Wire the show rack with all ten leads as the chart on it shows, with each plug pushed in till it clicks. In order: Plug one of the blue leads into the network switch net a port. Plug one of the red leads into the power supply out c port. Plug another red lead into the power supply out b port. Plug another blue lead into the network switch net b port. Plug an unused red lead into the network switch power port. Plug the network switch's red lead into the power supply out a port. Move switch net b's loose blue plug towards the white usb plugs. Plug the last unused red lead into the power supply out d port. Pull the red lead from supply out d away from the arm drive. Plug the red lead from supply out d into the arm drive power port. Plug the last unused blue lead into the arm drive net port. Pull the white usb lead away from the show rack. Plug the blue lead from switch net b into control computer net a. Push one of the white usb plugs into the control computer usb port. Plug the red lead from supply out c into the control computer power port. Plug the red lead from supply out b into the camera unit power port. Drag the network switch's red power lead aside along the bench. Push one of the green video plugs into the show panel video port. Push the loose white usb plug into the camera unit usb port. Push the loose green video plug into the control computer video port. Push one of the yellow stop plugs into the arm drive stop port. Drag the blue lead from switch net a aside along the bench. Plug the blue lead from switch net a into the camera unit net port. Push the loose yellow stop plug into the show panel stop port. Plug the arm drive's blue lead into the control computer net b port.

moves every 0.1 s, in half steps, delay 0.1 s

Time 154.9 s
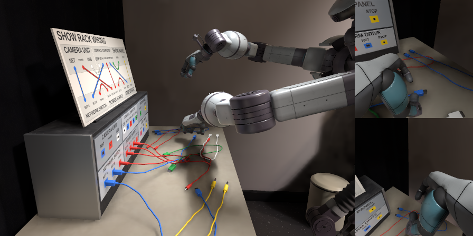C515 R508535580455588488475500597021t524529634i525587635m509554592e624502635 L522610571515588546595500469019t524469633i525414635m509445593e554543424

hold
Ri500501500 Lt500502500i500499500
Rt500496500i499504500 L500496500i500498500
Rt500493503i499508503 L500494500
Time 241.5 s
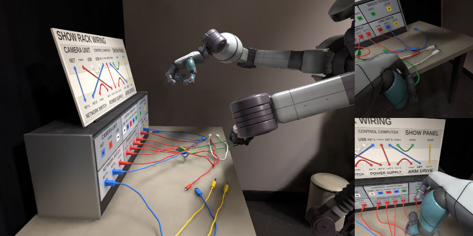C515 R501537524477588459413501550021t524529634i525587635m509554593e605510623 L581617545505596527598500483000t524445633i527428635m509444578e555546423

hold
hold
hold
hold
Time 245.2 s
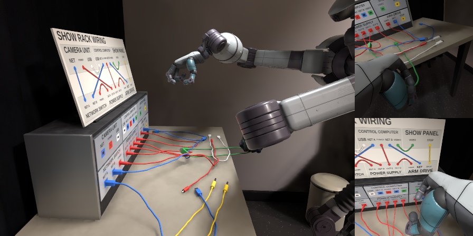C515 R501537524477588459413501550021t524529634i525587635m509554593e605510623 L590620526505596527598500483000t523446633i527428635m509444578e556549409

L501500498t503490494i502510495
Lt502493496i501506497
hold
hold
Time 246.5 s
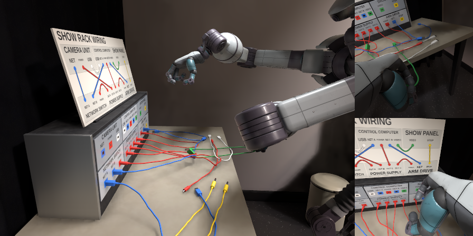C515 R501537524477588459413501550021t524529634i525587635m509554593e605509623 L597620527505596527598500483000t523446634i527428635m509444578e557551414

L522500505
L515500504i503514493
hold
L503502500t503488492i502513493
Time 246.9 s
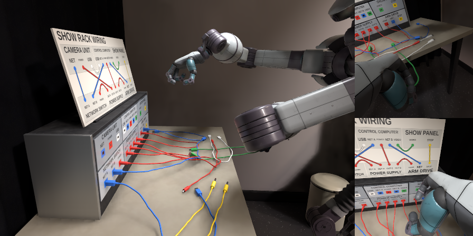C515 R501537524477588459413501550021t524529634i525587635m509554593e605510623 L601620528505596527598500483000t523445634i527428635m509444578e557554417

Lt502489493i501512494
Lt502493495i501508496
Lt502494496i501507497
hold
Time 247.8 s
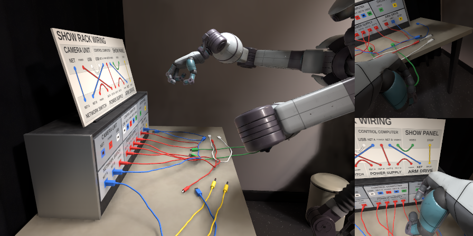C515 R501537524477588459413501550021t524529634i525587635m509554593e605510623 L602620528505596527598500483000t523446634i527428636m509444578e558554418

L526504506t502492496e503512522
L523502506e503508522
L516502505t503491495i502509496e502506517
L510502503t503490494i502510495
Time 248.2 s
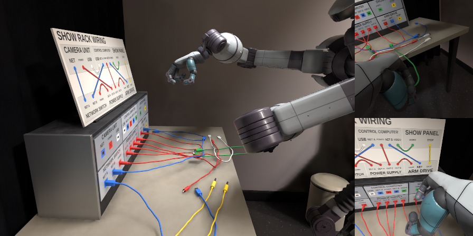C515 R501537524477588459413501550021t524529634i525587635m509554593e605510623 L607621529505596527598500483000t523446634i527428636m509444578e558557422

Lt503488493i502512494
Lt503487492i502513493
Lt504486491i503514492
hold
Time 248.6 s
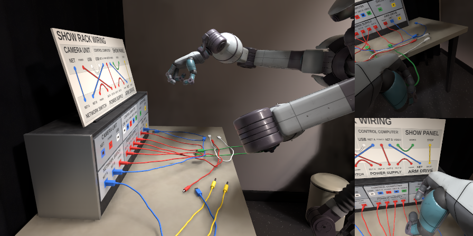C515 R501537524478588459413501550021t524529634i525587635m509554593e605510623 L607621529505596527598500483000t523446634i527428636m509444578e559557422

hold
L503506502t503486491
L504510501
L506512502
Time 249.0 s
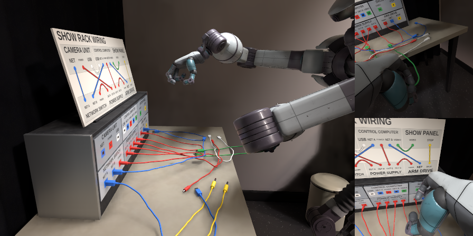C515 R501537524477588459413501550021t524529634i525587635m509554593e605510623 L607621530505596527598500483000t524445634i528428635m509444578e559557423

L506512502
L506512502
L509510502
L507510501t502488493i501513494
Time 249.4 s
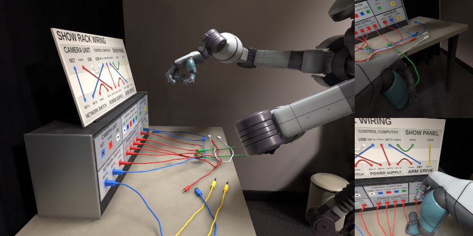C515 R501537524477588459413501550021t524529634i525587635m509554593e605510623 L608624530505596527598500483000t524445634i528428635m509444578e560560423

L504510501t501492495i500509496
L503510502t501494496i500507497
L503508502t502493496
hold
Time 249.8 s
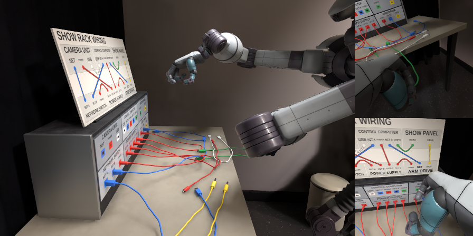C515 R501537524477588459413501550021t524529634i525587635m509554593e605510623 L609626530505596527598500483000t523446634i527428636m509444578e560561423

L503502500
Le498494503
hold
hold
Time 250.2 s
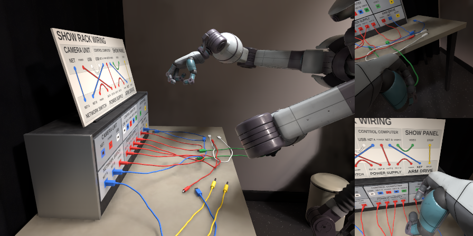C515 R501537524477588459413501550021t524529634i525587635m509554593e605510623 L610626530505596527598500483000t523446634i527428636m509444578e560561424

L497508500
L492516501
L487528500
L483538499e503506487
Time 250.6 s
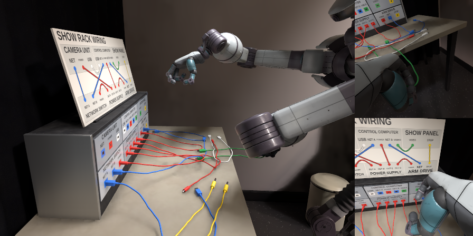C515 R501537524477588459413501550021t524529634i525587635m509554593e605509623 L609629530505596527598500483000t523446634i527428636m509444578e561562423

L483542499e504510485
L483540499t502492495i501508496e511526476
L487532500t503491494i502509495e517536472
L490520500t502493496i501507497e516530477
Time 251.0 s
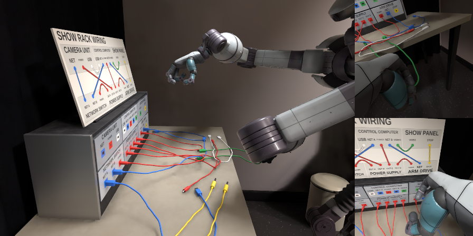C515 R501537524477588459413501550021t524529634i525587635m509554593e605510623 L606637530505596527598500482000t523446634i527428636m509444578e562565420

L496510499t502499498i501503498m500501503e510518485
Lt501512500i499494499m500502509
Lt501520501i499488500m500501509
Lt500521501i498487500m500502510
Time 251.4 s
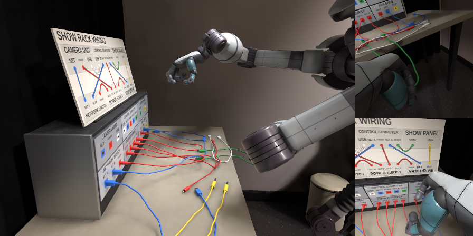C515 R501537524477588459413501550021t524529634i525587635m509554593e605510623 L604639530505596527598500482000t524448633i527428635m509445582e564569417

Lt500513501i499492500m500500507
Lt500505499
hold
L500498500t500500499
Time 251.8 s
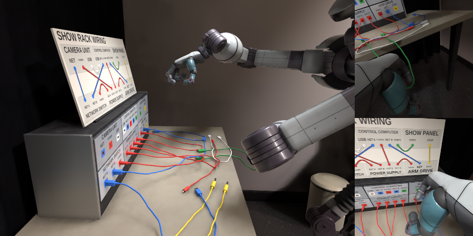C515 R501537524477588459413501550021t524529634i525587635m509554593e605510623 L604639530505596527598500482017t524468634i525415635m509446592e564569417

L500490500
L500478500
L502456501e489480504
L502436501i500501500e484468508
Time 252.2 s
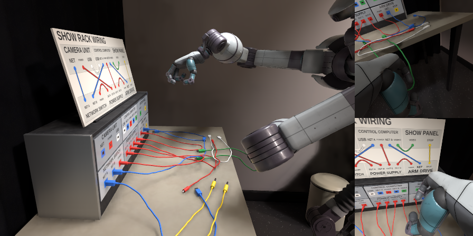C515 R501537524477588459413501550021t524529634i525587635m509554593e605510623 L604636530505596527598500483017t524468633i525415635m509446593e564568417

L500418500e481462508
L499408502e481460508
L493404502e478454508
L486406502e479450504
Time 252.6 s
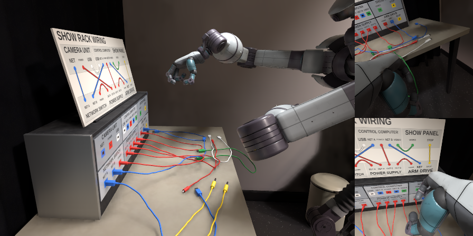C515 R501537524477588459413501550021t524529634i525587635m509554593e605510623 L604618530505596527598500483017t524468633i526416635m509446593e560561418

L476410501e480448497
L468416502e481446492
L466432501e484454488
L469446501e488462486
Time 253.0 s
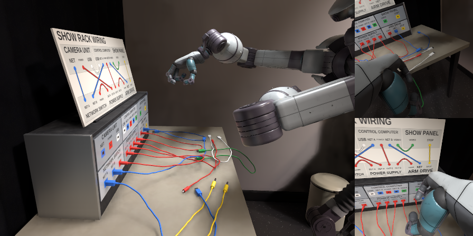C515 R501537524477588459413501550021t524529634i525587635m509554593e605510623 L598599531505596527598500483017t524468633i526416635m509446593e556550418

L476464501
L486480502
L493490502
hold
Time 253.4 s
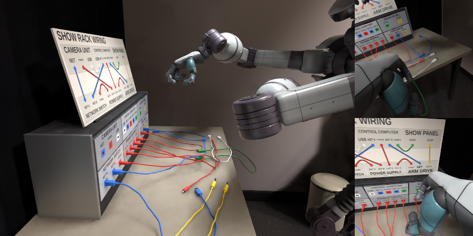C515 R501537524477588459413501550021t524529634i525587635m509554593e605510623 L594592531505596527598500483017t524468633i526416635m509446593e554544416

hold
hold
R503500510500506500500 L500490500t500503500i499496500
R504500524500514500500 L496480502501500498500t500507500i499493500
R507500546500528500500 L473478509506498499500t499510504i498490504e498486483
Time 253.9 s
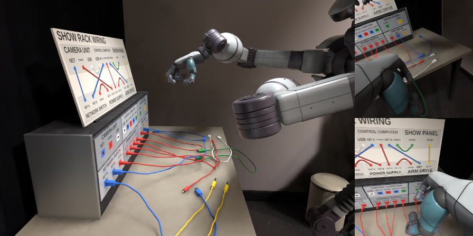C515 R501537525477588459414501551021t524529634i525587635m509554593e605510623 L594591531505596527598500483018t524469633i525416635m509446593e554543416

R510500564500544500500 L447484519510498497500t497511509i497489509e499488469
R512500581502560501500 L420502526512496497500t496510514i497490514e503502454
R514504595502570501500 L404520531517496498500t498509514i498490515e510518452
R513502602502572501500 L394530534520494498500t501505510e512524456
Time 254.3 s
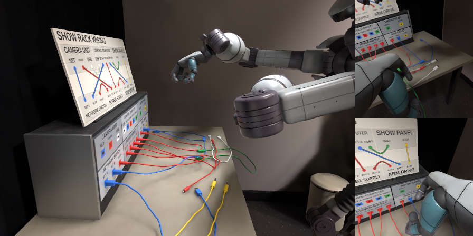C515 R503537538465588468434501575021t524529634i525587635m509554593e608509625 L584588535506594532599500484037t522481642i522402645m509446593e554542410

R514502605501568498500 L394534534520494498500e513528464
R511500608501544498500 L395532536516496500500t502500502e511526476
R511500608504518498500 L397534536513496500500t502501501e509522489
R513502597 L399534537t501502501e503514505
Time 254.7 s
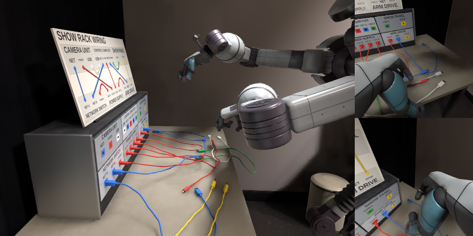C515 R505537561454588486473501596021t524529634i525587635m509554593e611508628 L561595543506590543599499487045t523486653i521395654m509446593e557546404

R510500577 L402532537504498501500t498502500e500510516
R505500552500500500500 L415526533e499506520
R500500528 L431520522e499504517
R501500511 L453514514e498504512
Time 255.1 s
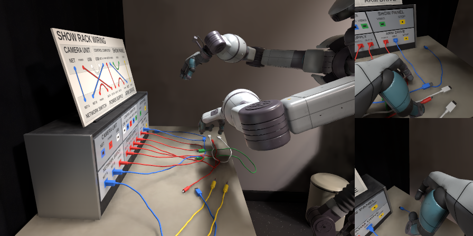C515 R507537579454588488474500597021t524529634i525587635m509554593e622509634 L541601551506589546599499488047t522488653i521395654m509446593e557548407

L473510509e499504507
L488504506
hold
hold
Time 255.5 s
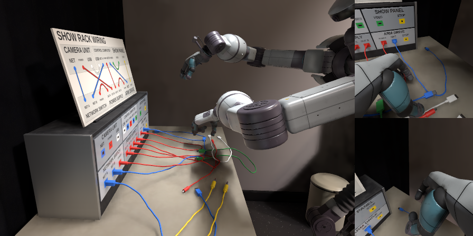C515 R508537580454588488475500597021t524529634i525587635m509554593e623509635 L534603553506588547599499489047t521488653i521395654m509446593e556548409

hold
hold
hold
L496506502
L491512505502500501500
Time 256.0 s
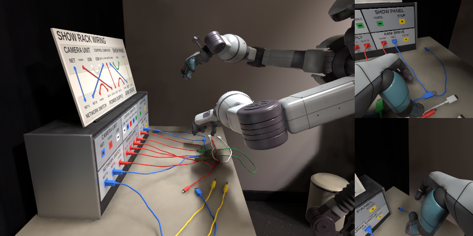C515 R508537580454588488475500597021t524529634i525587635m509554593e623509635 L534604553506588547599500489047t521488653i521395654m509446593e556548409

L483522509503502500500
L477528513503502500500
L476536511e504516511
L484540510502500501500e504518511
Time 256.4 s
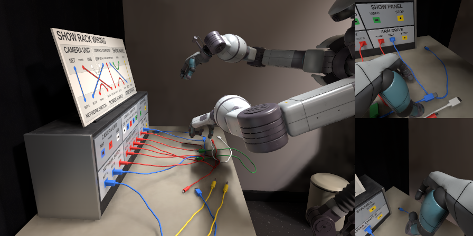C515 R508537580454588488475500597021t524529634i525587635m509554593e623509635 L530609556506588548599500488047t521488653i521395654m509446593e557551410

L501534518e505520517
L516524525
L528510530
L533506526
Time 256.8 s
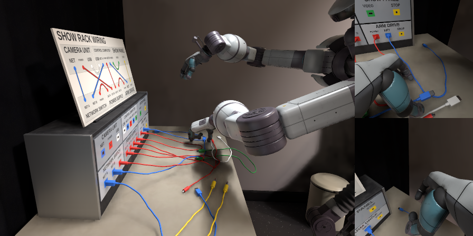C515 R508537580454588488475500597021t524529634i525587635m509554593e623509635 L531614560506587548599500488047t522488653i521395654m509446593e558554414

R499502502 L531506522
L523506516
L512506507
L506506502
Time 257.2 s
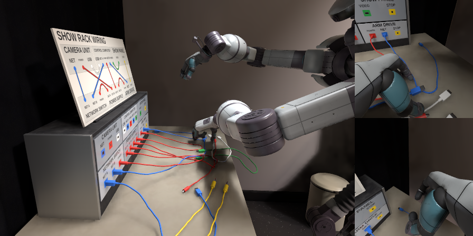C515 R508537580454588488475500597021t524529634i525587635m509554593e623509635 L536614564506587548599500488046t522487653i521395654m509446593e558557418

Lt499503501
Lt498503501
hold
Lt498504500
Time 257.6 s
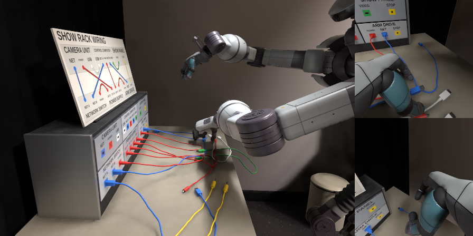C515 R508537580454588488475500597021t524529634i525587635m509554593e623509635 L536614564506587548599500488045t522486654i521395654m509446593e559557418

hold
Lt498505499
Lt497505499
hold
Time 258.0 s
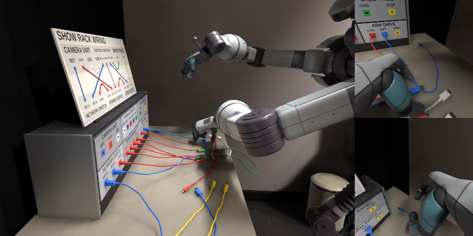C515 R508537580454588488475500597021t524529634i525587635m509554593e623509635 L536614564506587549599500488046t522487653i521395654m509446593e559557418

hold
hold
Li500501500
Lt497503500
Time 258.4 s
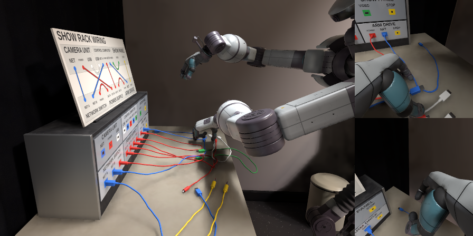C515 R508537580454588488475500597021t524529634i525587635m509554593e623509635 L536614564506587549599500488048t522489653i521395654m509446593e559557419

hold
Lt497502500i500501499
L502504501502500501500t499497496i500504493e500500497
L502500501507500501500t501493489i502507488e503504492
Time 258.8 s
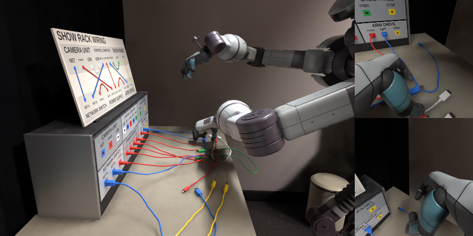C515 R508537580454588488475500597021t524529634i525587635m509554593e623509635 L536614564506587549599500488047t522489653i521397654m509446593e559557419

L499500502510498500500t503488482i503509484
L497502500513496500500t503491484i503509487
L497510500514496501500t501492490i502509493
L499514502516496500500t500492497i501510498
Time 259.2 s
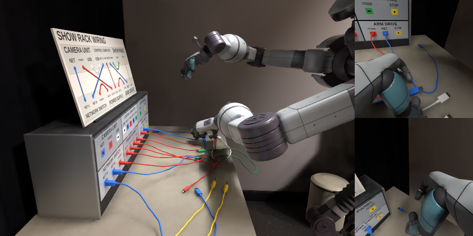C515 R508537580454588488475500597021t524529634i525587635m509554593e623509635 L536615565506583555599500490029t524477635i525409636m509446593e560559417

L499516502514496498500t500492499i501505500
L499520502511496499500t500497501i500501500
L499520502507498501500t501493497i502510496m500500498e509520495
L500520500t500502500i500502500m500500501e504510498
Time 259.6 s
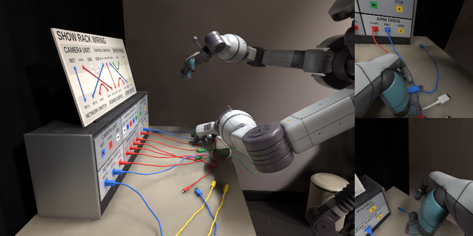C515 R508537580454588488475500597021t524529634i525587635m509554593e623509635 L536618565505578563600500492018t524469634i526415635m509446593e563567414

L500514500t500499500m500500501
L500512500t499497500i500503500m499500500
L502514501t500488496i502513495m500500496
L499514502t500483494i503518492
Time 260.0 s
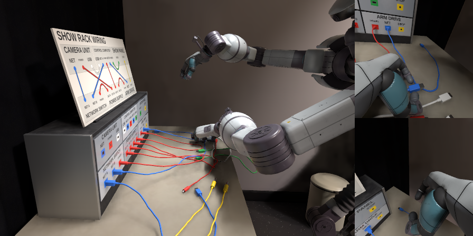C515 R508537580454588488475500597021t524529634i525587635m509554593e623509635 L536620565505577563600500492013t526466632i526421634m508446592e564568414

L496514502t501476490i504521489m500500496
Lt500477490i503517491m500500496
Li503518491m500500496
Lt500476489i503519490m500500496
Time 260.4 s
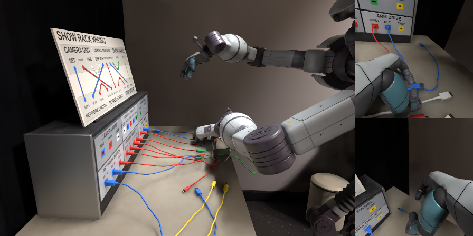C515 R508537580454588488475500597021t524529634i525587635m509554593e623509635 L536620565505577563600500492002t528459632i529429632m508446586e564568414

Lt500476488i502521489m500500496
L497512500t500475487i503522487m500500496
hold
Lt501474486i504523486m500499497
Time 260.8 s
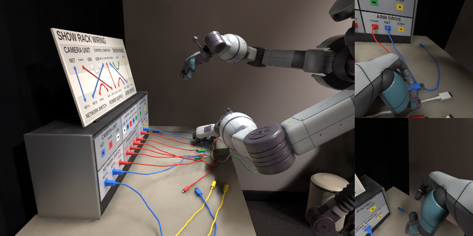C515 R508537580454588488475500597021t524529634i525587635m509554593e623509635 L536620565505577563600501492001t527459632i528429634m508446582e564568414

hold
hold
L500510500
L500506500
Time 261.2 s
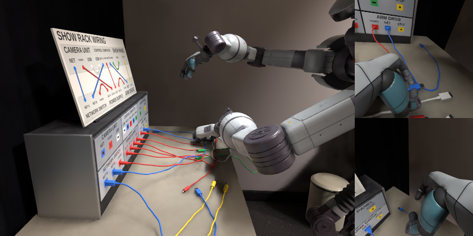C515 R508537580454588488475500597021t524529634i525587635m509554593e623509635 L536620565504577563600501492001t527459633i528429634m509445579e564568414

L498494499
L498476499e492486497
L492442491t502473485i505524484m500499499e484466488
L485418478t501477488i504522487m500499498e480448474
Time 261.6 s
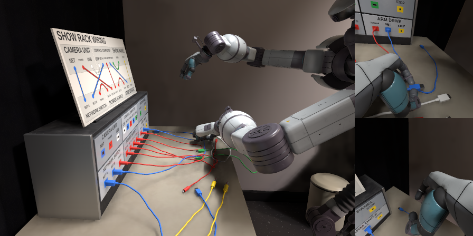C515 R507537580454588488475500597021t524529634i525587635m509554593e623509635 L536616565505577563600500492001t526458633i527429635m509445579e563567414

L469416452t501480490i504519489m500499497e480440451
L452424431t501484492i503515492e486442430
L437442415501498498500i503516491e494446421
L434452409500494500500t502481490i503519489m500500501e501454419
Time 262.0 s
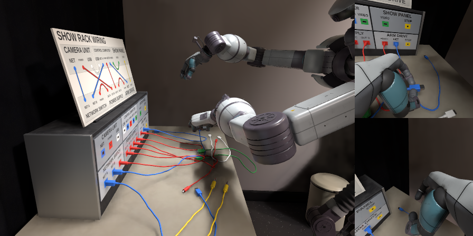C515 R508537580454588488475500597021t524529634i525587635m509554593e623509635 L527599554504577563600501493001t525458633i530429636m509443576e560556404

L437458406499478502500t501483492i499516491e507472437
L440458409496460505500t501487494i498513493e508486458
L444460412495446506500t503486493i501514492e505494481
L444462412493438505500t504483491i503517490e498494499
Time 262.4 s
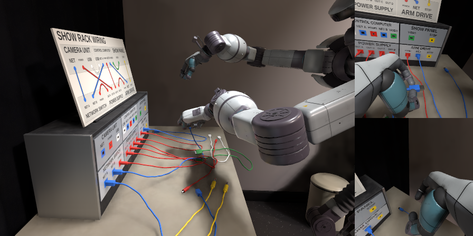C515 R508537580454588488475500597021t524529634i525587635m509554593e623509635 L513590533489578562599503514002t523458633i527429636m509443578e561549390

L443462414491436505500t504480490i504519488m500501501e492490514
L440462414491436505500t504478488i503521486e489486524
L440462414489434504500t504475486i500522485e485484532
L439460416489434504500t505473484i503525482e483480540
